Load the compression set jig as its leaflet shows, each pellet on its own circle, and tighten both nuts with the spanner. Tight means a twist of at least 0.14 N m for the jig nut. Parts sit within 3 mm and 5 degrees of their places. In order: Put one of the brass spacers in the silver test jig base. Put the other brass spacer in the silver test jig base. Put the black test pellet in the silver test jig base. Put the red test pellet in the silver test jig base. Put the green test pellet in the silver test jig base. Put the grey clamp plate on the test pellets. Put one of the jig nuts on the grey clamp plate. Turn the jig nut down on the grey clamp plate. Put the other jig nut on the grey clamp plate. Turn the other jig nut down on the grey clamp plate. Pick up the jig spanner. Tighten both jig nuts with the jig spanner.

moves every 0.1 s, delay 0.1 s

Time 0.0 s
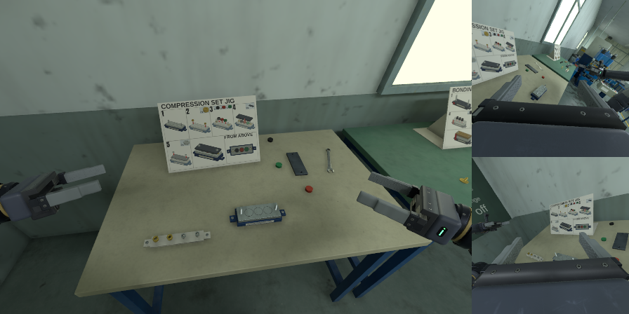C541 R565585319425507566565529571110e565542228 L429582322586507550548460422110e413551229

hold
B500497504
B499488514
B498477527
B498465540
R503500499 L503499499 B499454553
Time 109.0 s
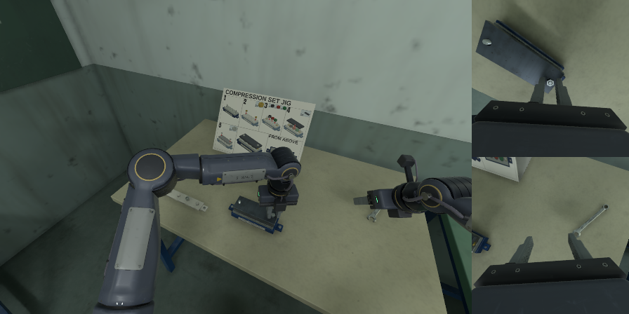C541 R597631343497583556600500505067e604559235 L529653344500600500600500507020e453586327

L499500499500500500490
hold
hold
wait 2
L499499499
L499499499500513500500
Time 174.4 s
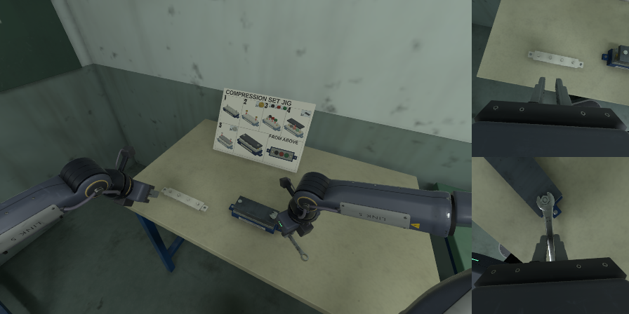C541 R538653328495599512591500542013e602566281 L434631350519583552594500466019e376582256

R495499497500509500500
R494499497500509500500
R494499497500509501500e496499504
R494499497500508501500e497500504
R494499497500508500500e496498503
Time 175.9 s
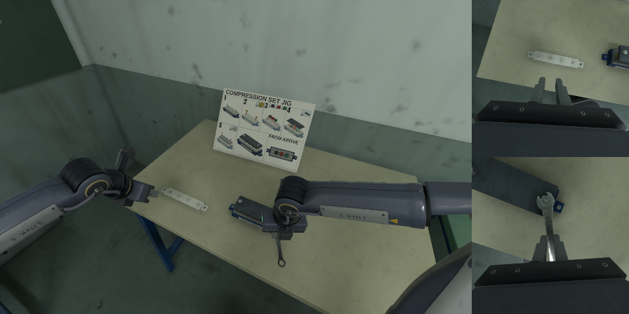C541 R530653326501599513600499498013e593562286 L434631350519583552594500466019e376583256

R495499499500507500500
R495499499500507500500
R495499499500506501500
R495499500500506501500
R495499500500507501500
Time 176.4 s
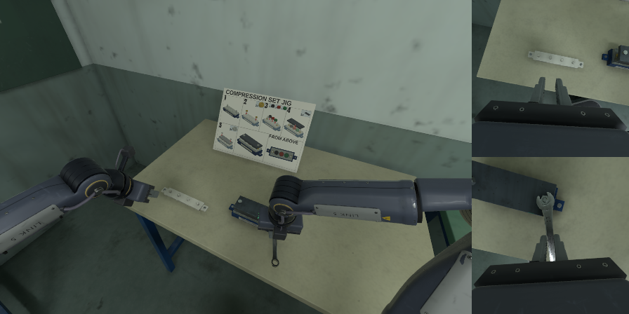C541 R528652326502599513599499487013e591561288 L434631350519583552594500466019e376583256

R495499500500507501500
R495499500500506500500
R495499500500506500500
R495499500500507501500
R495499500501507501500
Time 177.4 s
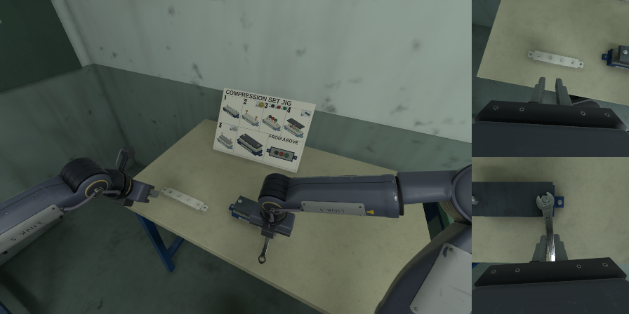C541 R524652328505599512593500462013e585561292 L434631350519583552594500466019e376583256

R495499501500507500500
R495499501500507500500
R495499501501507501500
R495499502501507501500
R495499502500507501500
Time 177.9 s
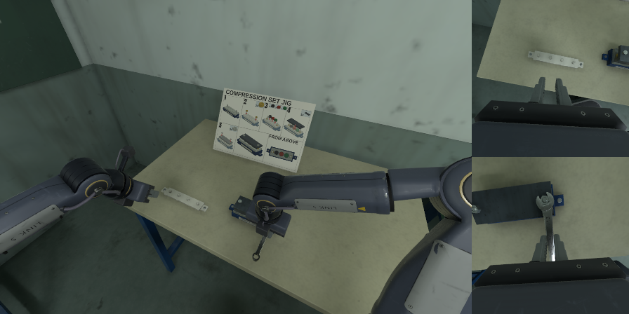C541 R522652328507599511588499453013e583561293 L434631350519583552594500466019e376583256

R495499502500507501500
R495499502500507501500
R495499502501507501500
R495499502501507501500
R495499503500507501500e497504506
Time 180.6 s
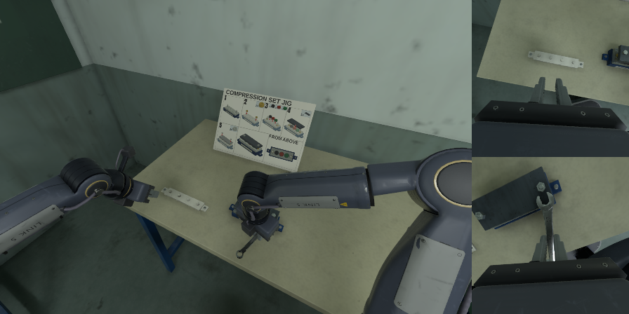C541 R515651326510599509573499432013e576560297 L434631350519583552594500466019e376583256

R502486505500475500500
R505490510500472501500e515506498
R506494512500471501500e516508501
R506497513500471500500e515509503
R505498513501470500500
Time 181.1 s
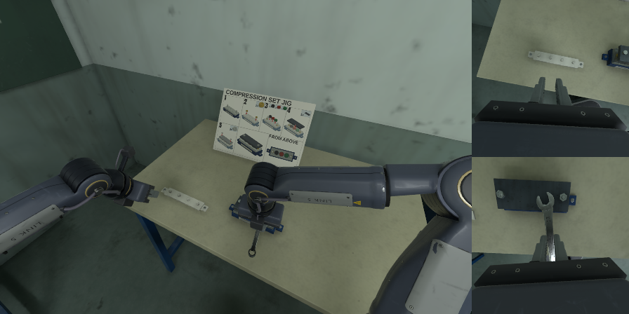C541 R516645330504599512596499473013e582561295 L434631350519583552594500466019e376583256

R506500512501470500500
R506500511500471500500
R506500511500471501500
R506501512500472501500
R506502512500471500500e513517508
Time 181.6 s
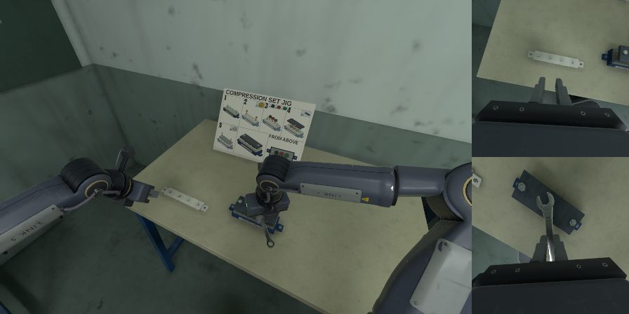C541 R519646337496599513596500526013e589567296 L434631350519583552594500466019e376583256

R506502512501471500500e512519509
R506503512501470500500
R506504512500471500500
R505507509500477500500
R504509506500484500500
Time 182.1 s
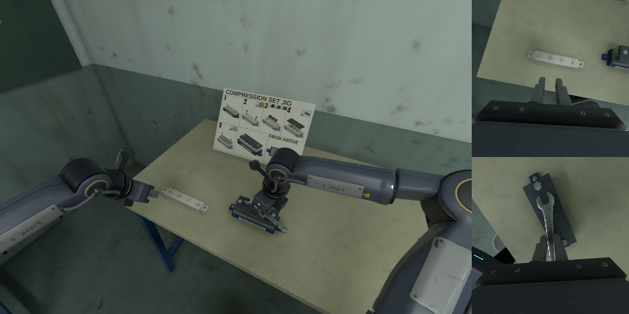C541 R522648343491599509570500571013e595576301 L434631350519583552594500466019e376583256

R502506502500491500500
R501502500
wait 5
R501499499
hold
hold
hold
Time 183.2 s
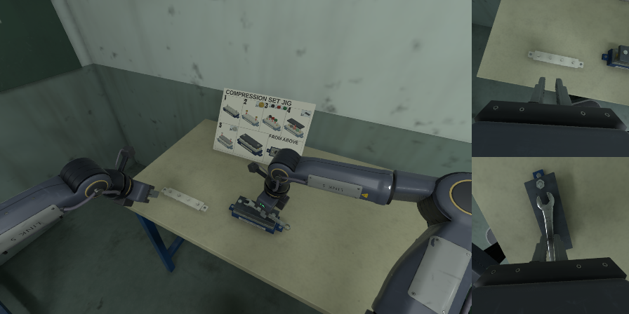C541 R523650345490599508562500578013e596579302 L434631350519583552594500466019e376583256

R500500499
R498502499500501500500
R496504499
R496504500500502499500
R496503500
R496502500500502500500
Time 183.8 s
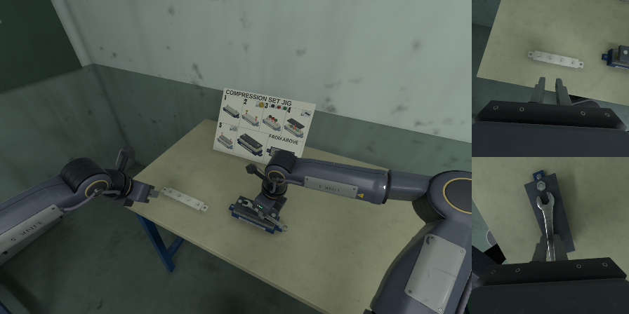C541 R521652345491599508564500577013e595580304 L434631350519583552594500466019e376583256

R497501501
R497500502
R496500501500501500500
R496500499500503500500
R496499496500504500500
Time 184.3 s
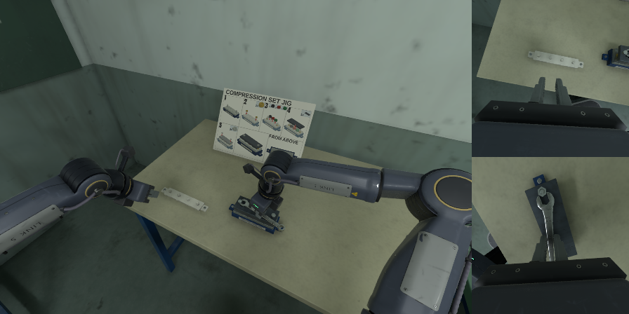C541 R519653346491599508566500575013e593580306 L434631350519583552594500466019e376583256

R496498495500505500500
R496499495500506500500
R495499495500507501500
R495499495500508501500
R495499495500507500500
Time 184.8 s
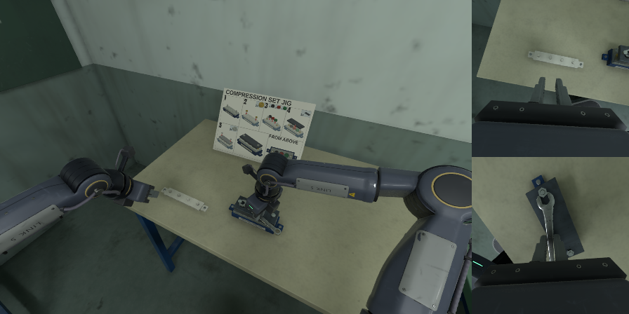C541 R517653344492599509574500567013e591578306 L434631350519583552594500466019e376583256

R495499496500507500500
R495499495500507501500
R496499495500507501500
R497499497500505500500
R497499500
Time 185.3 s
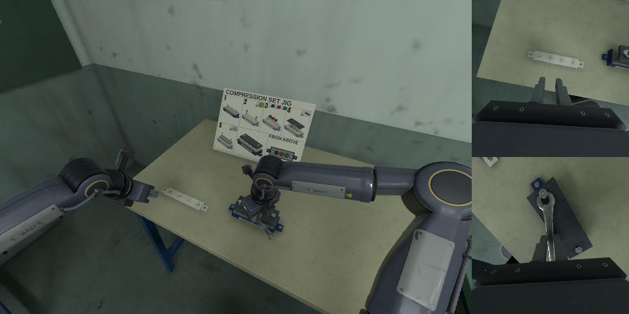C541 R514653342493599510583500555013e588576305 L434631350519583552594500466019e376583256

R497499502
R497499503
R497499503
hold
hold
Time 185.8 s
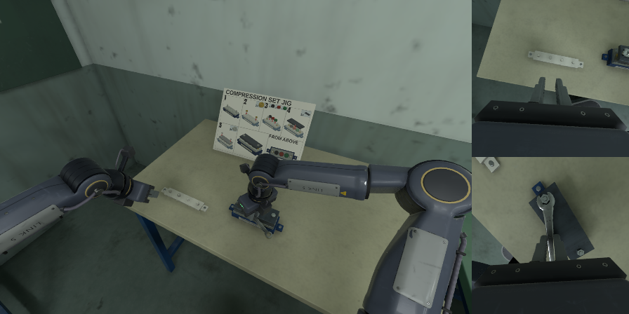C541 R512652343494599510584500555013e586576307 L434631350519583552594500466019e376583256

hold
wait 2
R499499498500503500500e500502502
R497499497500507500500
R496499497500509500500
R496499497500509500500
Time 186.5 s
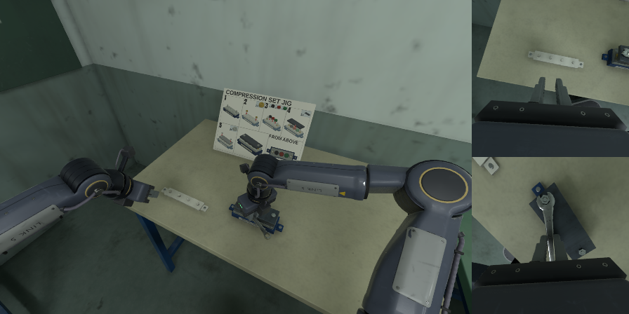C541 R512653343494599510586500551013e586577308 L434631350519583552594500466019e376583256

R495499496500509501500
R495500497500509501500
R495499497500509501500
R495499497500510500500
R495499497500509500500
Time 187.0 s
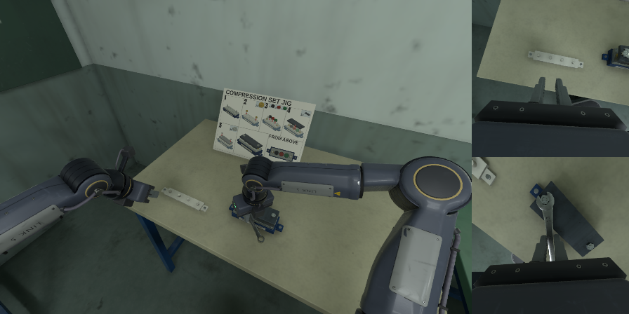C541 R509653342496599511593500537013e583575308 L434631350519583552594500466019e376583256

R495499497500509500500
R494499497500509501500
R494499498500509501500
R494499498500509501500
R494499498500510500500
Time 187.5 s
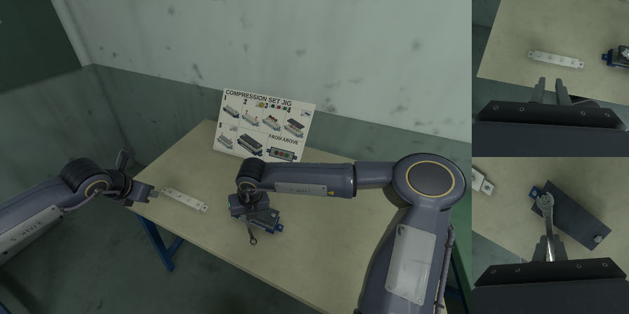C541 R507653341498599512598500521013e579573308 L434631350519583552594500466019e376583256

R494499498501510500500
R494499498501509501500
R494499499500509501500
R494499499500510501500
R494499499500509501500
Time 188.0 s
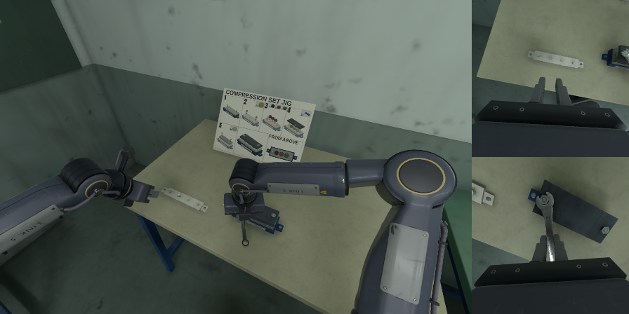C541 R504653340500599512600500504013e575572309 L434631350519583552594500466019e376583256

R494499499500509501500
R494499499500510500500
R494499500500510500500e493502504
R494499500500509501500
R494499500501509501500
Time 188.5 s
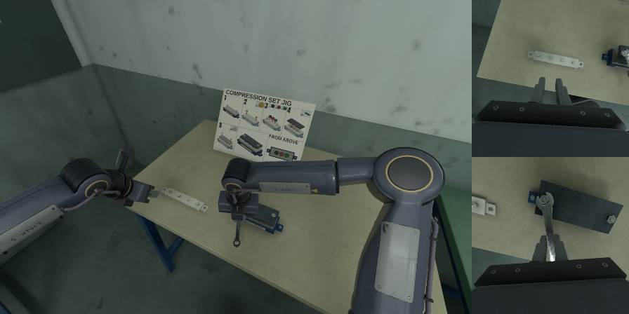C541 R501653340502599512599499487013e571571310 L434631350519583552594500466019e376583256

R494500500501510501500
R493500501500510501500
R494499501500510501500
R494499501500509500500
R495500501500509500500
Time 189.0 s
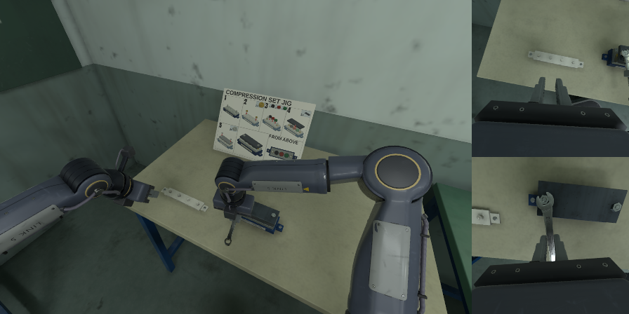C541 R498653341504599511596500471013e567571311 L434631350519583552594500466019e376583256

R495500501501509500500
R495500501501509501500
R495499502500509501500
R494499502500510501500
R494499502500510501500
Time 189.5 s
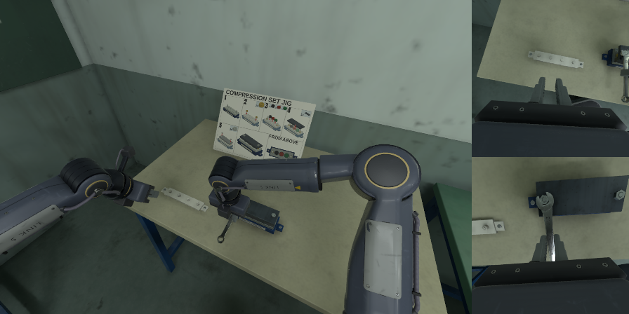C541 R495653342506599511590500456013e563571312 L434631350519583552594500466019e376583256

R494499503500510501500
R495499503500509500500
R495499502500508500500
R496499502501508501500
R496499503501508501500
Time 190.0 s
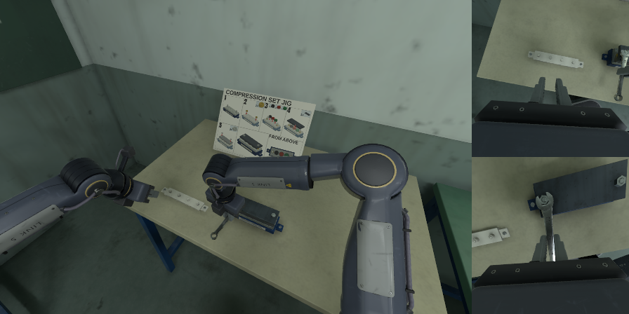C541 R493653343508599509582499443013e559571313 L434631350519583552594500466019e376583256

R496499503501508501500
R496499503501507501500
R496499503501507501500
R496499503501508501500
R496499504501508501500
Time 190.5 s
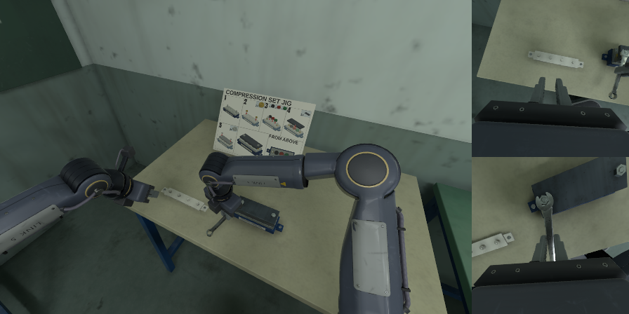C541 R491653344509599509575499433013e556571313 L434631350519583552594500466019e376583256

R496499504501508501500
R496499504501508501500
R497499504501507501500
R502499498500497500500
hold
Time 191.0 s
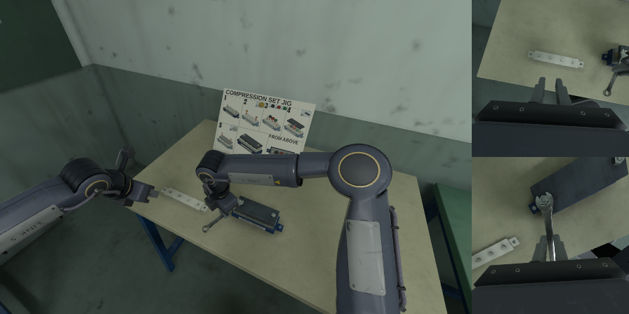C541 R489653346510599508566499425013e554572314 L434631350519583552594500466019e376583256

hold
hold
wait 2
R502499498500498500500
R503499496500496500500
R501499494
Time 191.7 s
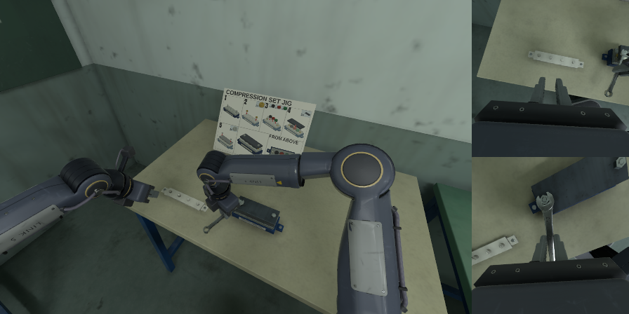C541 R490653345509599508570499429013e555572313 L434631349519583552594500466019e376583256

R498499490
R495499486
R495497485500500500500
R505485489500494500500
R518474496500487500500
